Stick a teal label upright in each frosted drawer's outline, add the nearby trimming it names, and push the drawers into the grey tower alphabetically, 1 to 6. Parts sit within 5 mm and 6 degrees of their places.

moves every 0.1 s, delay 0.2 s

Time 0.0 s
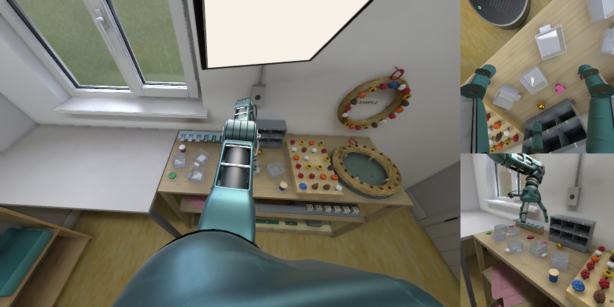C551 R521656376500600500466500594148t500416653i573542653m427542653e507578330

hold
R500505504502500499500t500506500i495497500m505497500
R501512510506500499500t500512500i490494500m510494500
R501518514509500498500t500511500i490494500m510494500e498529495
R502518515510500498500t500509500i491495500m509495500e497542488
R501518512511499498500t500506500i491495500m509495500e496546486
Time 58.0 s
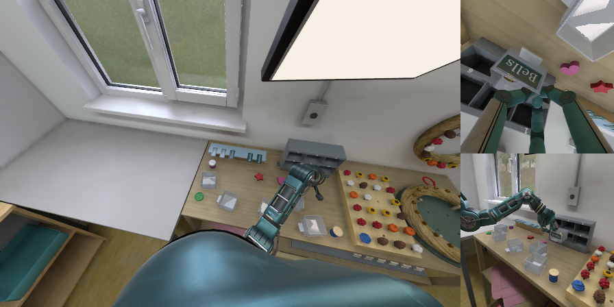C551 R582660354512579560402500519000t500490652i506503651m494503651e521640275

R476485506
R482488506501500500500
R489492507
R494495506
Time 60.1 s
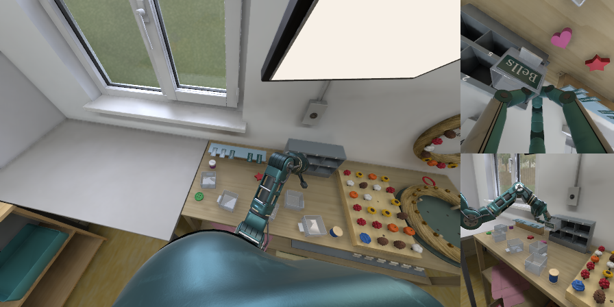C551 R569652364515577562402504519000t500490652i506503651m495503651e515640280

R501498505497500500500
R501498506498500501500
R501498506498500501500
R500498505497500500500
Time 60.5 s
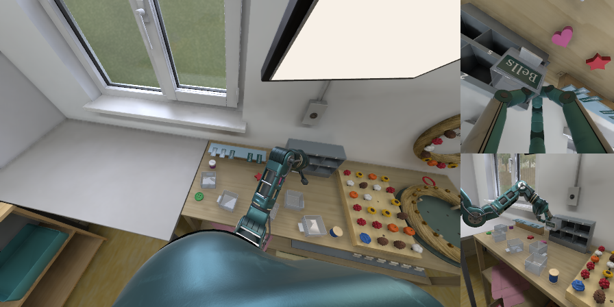C551 R569651366515579559402504519000t500490652i506503651m495503651e516638283

R501498505
R501499506498500500500
R501498506498500500500
R500498504
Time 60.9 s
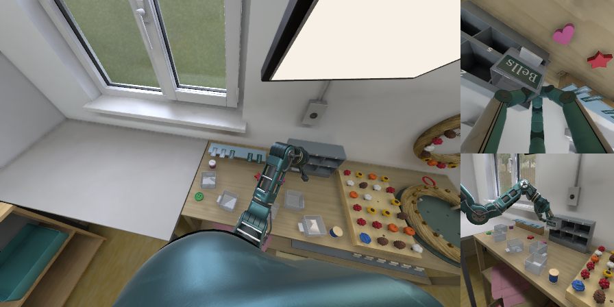C551 R570651368514582556402504519000t500490652i506503651m495503651e518635287

R500500501
hold
hold
Rt500516491i482489487m517490487
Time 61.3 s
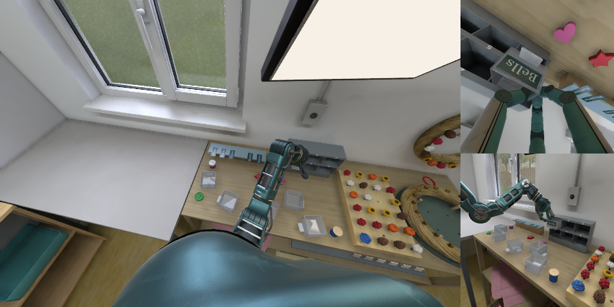C551 R570651370514582555402504519000t500490652i506503651m495503651e518634288

Rt500504498i495497497m504497497
Rt500499500i501500500m499500500
Rt500499500i501501500m499501500
Rt500499500i501501500m499501500
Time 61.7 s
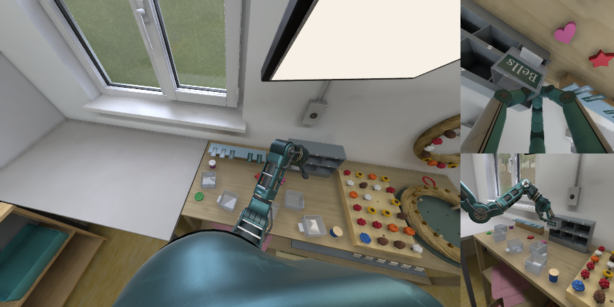C551 R570651370514582555402504519001t500488653i506504652m494504652e518634289

Rt500499499i502501499m498501499
Rt500498499i502501499
Rm498501500
hold
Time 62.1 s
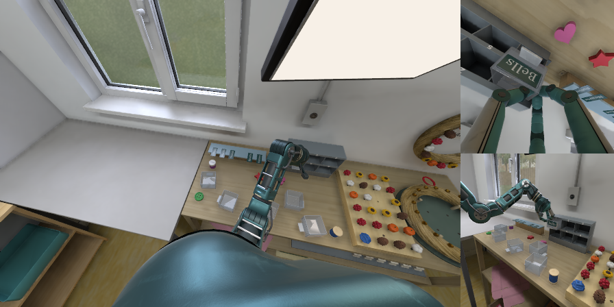C551 R570651370514582555402504519006t500486653i508505651m492505652e518635289

Rt500501500
R500498499i502501501m498501500
R500490496
R501485490499498499500i502501501m498501500
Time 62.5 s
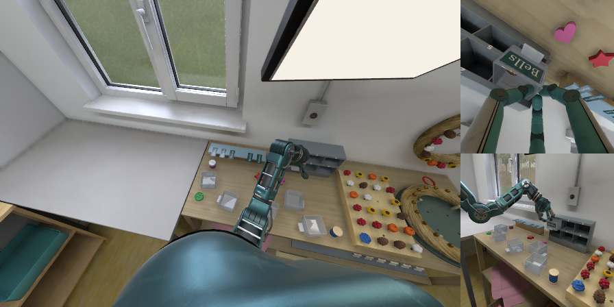C551 R570650369514582555402504519008t500486652i510506651m490506652e518635289

R503486481498492496500i502501501m498501501
R506491473498486493500
R510498468498483490500
R511506471497481488500
